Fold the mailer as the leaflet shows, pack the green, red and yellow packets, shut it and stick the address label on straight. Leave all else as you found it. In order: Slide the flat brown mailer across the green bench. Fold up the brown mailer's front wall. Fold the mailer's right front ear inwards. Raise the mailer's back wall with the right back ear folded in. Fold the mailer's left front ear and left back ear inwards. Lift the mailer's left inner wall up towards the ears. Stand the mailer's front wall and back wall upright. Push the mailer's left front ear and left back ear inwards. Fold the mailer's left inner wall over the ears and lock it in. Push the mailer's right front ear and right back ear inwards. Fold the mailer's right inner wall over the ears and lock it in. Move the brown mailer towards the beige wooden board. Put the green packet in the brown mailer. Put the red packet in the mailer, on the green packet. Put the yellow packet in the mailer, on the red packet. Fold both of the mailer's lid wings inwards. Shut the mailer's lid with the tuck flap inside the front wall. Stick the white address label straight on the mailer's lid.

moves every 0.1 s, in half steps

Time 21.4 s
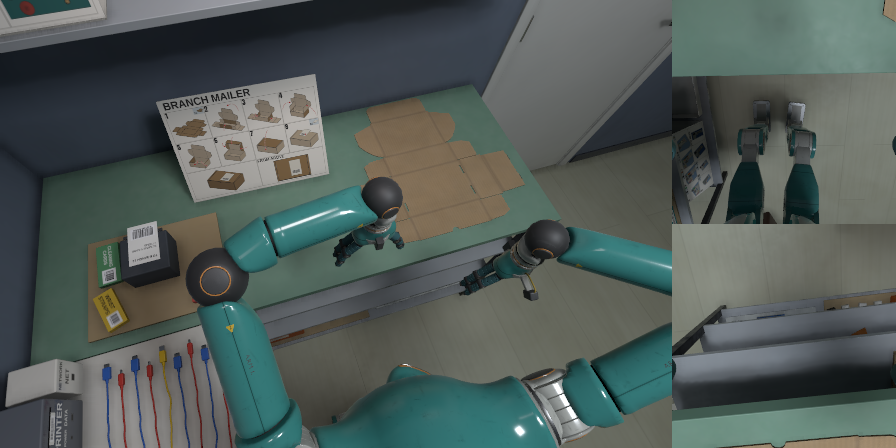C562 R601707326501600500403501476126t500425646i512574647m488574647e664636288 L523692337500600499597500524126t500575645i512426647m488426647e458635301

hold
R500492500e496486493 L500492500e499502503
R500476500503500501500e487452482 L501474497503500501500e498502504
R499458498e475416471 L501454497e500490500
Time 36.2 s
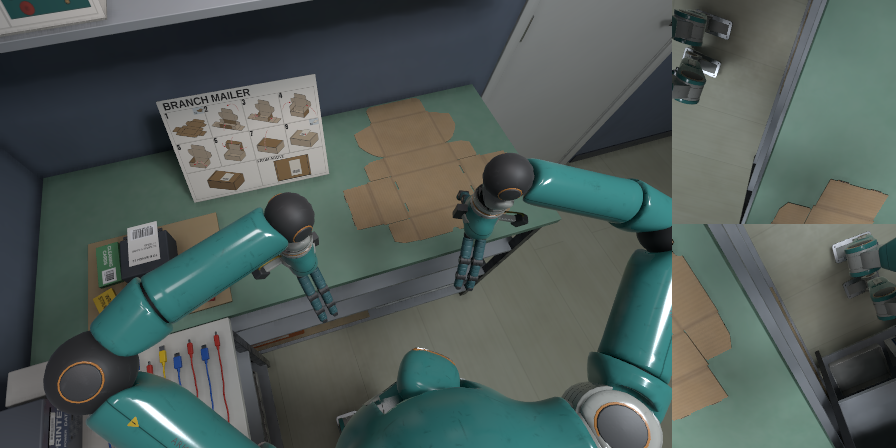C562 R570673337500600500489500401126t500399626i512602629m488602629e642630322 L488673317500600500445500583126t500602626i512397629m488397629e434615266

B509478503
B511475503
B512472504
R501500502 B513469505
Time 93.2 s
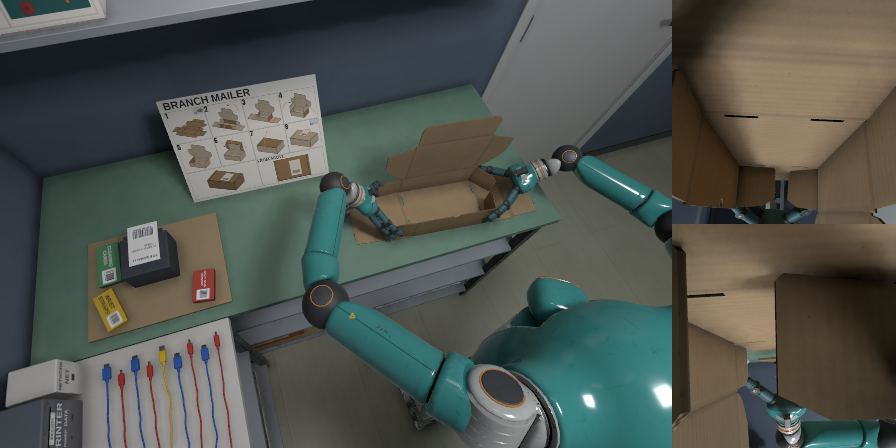C562 R612726399416551481522500403126t500408635i512576646m488579644e713694356 L542727384566574515478500597126t500588638i512423645m488422644e500674301

Ri500495502 L503492501i500512502
Ri500496502 L508496502i500509501m500495497
Rt500504502 L514500503t500490506i500508503m500513505
Ri500496501 L518500506t500476511i500517505m500526509
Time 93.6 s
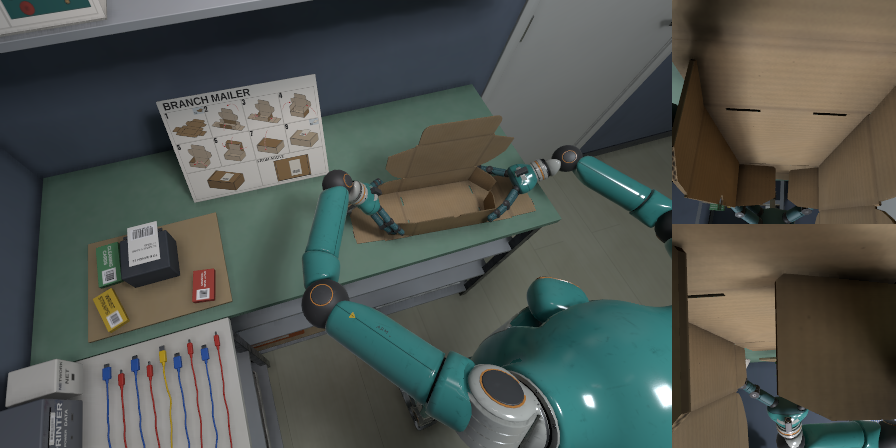C562 R612726399416551481522500402126t500408635i512576646m488579644e713694356 L544725384565574515478500597126t500588637i512433647m488421644e500673301

Ri500496501 L519500505t500465512i500528505m500534509
Ri500494502 L519500505i500526503m500526505
Rt500507504i500491503m500497501 L530502507501500497500t500474505i500522498m500527500
Rt500511507i500487505m500494503 L554504512503500489500t500478503i500516495m500525496e513512513
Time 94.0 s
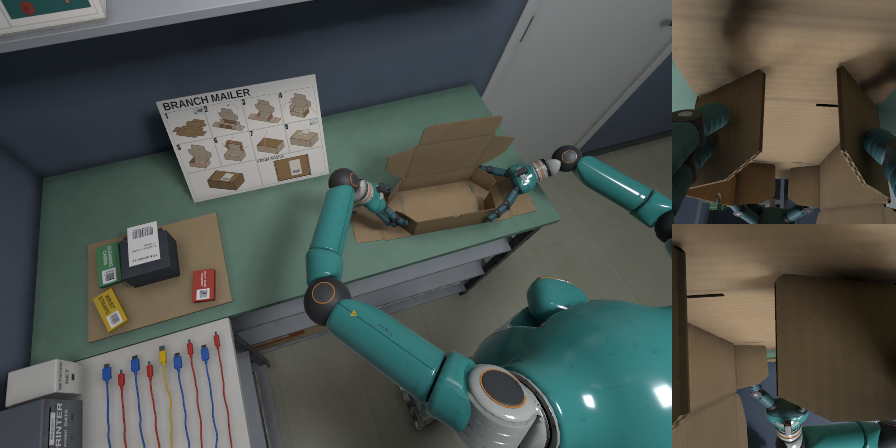C562 R612726399416551481522500402126t500408634i512575646m488578644e713694356 L548725385566574515478500597081t500555649i512462651m488451652e501674303

Rt500516509i500483506m500490504 L568504515502500485500t500481502i500517493m500523493e516516516
Rt500520510i500480506m500488504 L565502515502500485500t500480495i500505497m500515495
Ri500483505m500482506 L565502510503502486500t500476491i500498499m500508497
Rt500519510i500484505m500484505 L563500508502504487500t500487494i500489501m500496500
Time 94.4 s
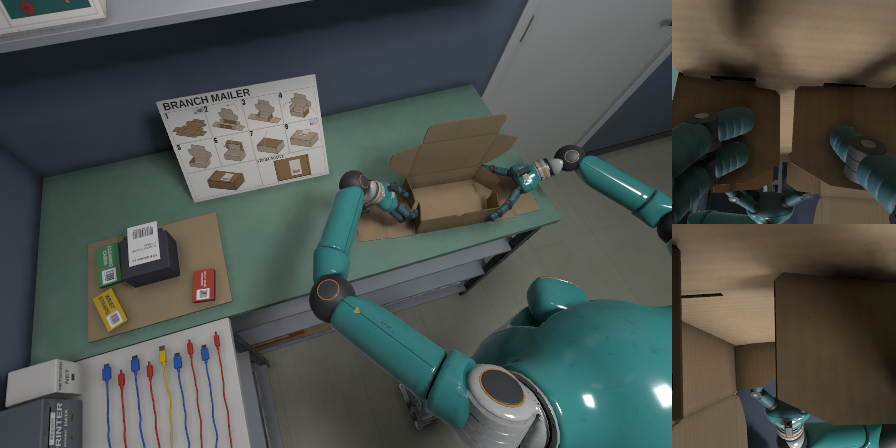C562 R613726399416551482521500402126t500408635i512575646m488576645e714693356 L559726388572567517477500597042t500531647i512474646m488472645e504677305

Rt500520510i500483505m500485505 L534502505502502492500t500506499i500486502m500487502
Rt500516509i500487505m500491504 L500500500t500517502i500486501m500485501
Rt500513508i500490504m500494503 L474500495t500518502i500489500m500487501
Rt500511506i500492503m500496502 L461502493t500517502i500491500m500489500
